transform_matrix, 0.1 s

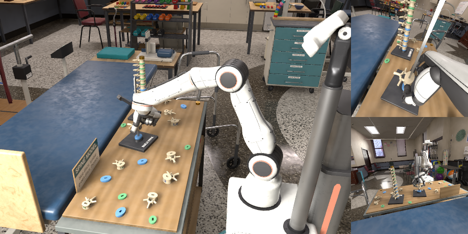R 653 -294 96, 36 -11 -93, -24 -97 2, 29, tips 23 32 155, 24 99 156, 9 65 89, -14 61 79, -31 59 72. Base. Camera 229 1028 903, 15 -87 -48, -98 -17 0
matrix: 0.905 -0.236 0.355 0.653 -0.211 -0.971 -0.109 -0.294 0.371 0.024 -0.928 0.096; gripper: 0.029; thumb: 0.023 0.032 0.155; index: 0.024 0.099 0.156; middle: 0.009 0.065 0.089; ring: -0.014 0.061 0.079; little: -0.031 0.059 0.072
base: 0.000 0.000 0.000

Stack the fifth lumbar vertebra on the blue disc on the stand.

matrix: 0.904 -0.237 0.357 0.652 -0.211 -0.971 -0.110 -0.295 0.372 0.024 -0.928 0.063; gripper: 0.013; thumb: 0.024 0.038 0.154; index: 0.025 0.093 0.154; middle: 0.009 0.064 0.089; ring: -0.015 0.061 0.079; little: -0.030 0.059 0.073
